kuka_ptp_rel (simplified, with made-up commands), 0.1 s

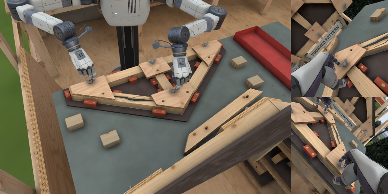R joints 101 60 -96 113 83 -56 22, 542 -192 77, 0 0 -100, 82 57 0, 32, tips 15 14 124, 15 79 125, 6 44 74, -10 40 66, -22 39 60. L joints 84 46 -76 99 57 -80 57, 634 213 78, 0 0 -100, -100 -9 0, 32, tips 15 -14 124, 15 -79 125, 6 -44 75, -10 -40 66, -22 -39 59. Torso joints 602. Camera 1254 7 817, -60 6 -80, 9 100 1

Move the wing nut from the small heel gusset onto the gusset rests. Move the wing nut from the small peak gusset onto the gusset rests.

R: PTP_REL {A1 -0.18, A2 -0.84, A3 0.10, A4 -0.97, A5 0.08, A6 0.05, A7 -0.15}
R: GRIP(32.2)
L: PTP_REL {A1 0.06, A2 -0.55, A3 0.04, A4 -1.23, A5 0.04, A6 0.29, A7 -0.63}
L: GRIP(31.8)
